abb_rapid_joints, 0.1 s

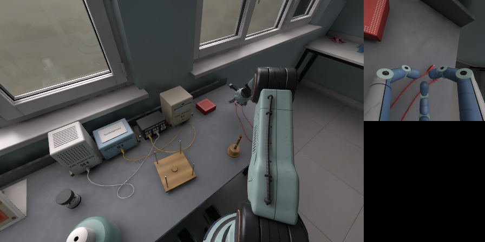R joints 52 53 70 49 25 13, 476 -572 77, 49 -29 -82, -26 -95 17, 21, tips 0 -18 133, 16 9 132, -16 9 132. Torso joints 212. Base. Camera 41 165 720, 56 -39 -74, -57 -82 0
MoveAbsJ [52.1,53.3,69.6,49.0,25.0,12.7], vmax, fine, tool0;
g_MoveTo 20.6;
Set_thumb [0.0,-18.2,132.9];
Set_index [15.8,8.8,132.4];
Set_middle [-16.2,9.1,132.4];
Set_torso [212.5];
Set_base [0.0,0.0,0.0];

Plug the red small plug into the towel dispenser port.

MoveAbsJ [52.5,58.0,63.4,46.5,22.0,8.8], vmax, fine, tool0;
g_MoveTo 20.2;
Set_thumb [0.0,-18.1,132.8];
Set_index [16.6,9.0,132.3];
Set_middle [-16.0,8.9,132.3];
